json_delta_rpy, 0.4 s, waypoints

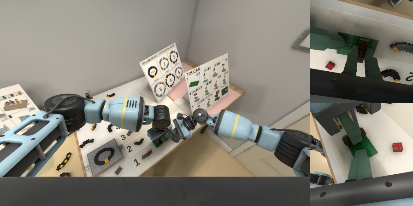R 414 -67 20, -21 77 -60, 96 27 1, 0. L 393 -22 30, 0 1 -100, -57 82 1, 14. Base. Head 0 48. Camera 149 0 588, 67 0 -74, 0 -100 0

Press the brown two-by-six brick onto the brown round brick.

{"right": {"position": {"x": -1.1, "y": -1.2, "z": -6.6}, "rotation": {"roll": -0.9, "pitch": 0.0, "yaw": 0.0}}, "left": {"position": {"x": 4.5, "y": 1.0, "z": -0.5}, "rotation": {"roll": -0.2, "pitch": 0.0, "yaw": 0.3}, "grip": 0.00}, "base": {"forward": 0.0, "left": 0.1, "turn_left": 0.0}}
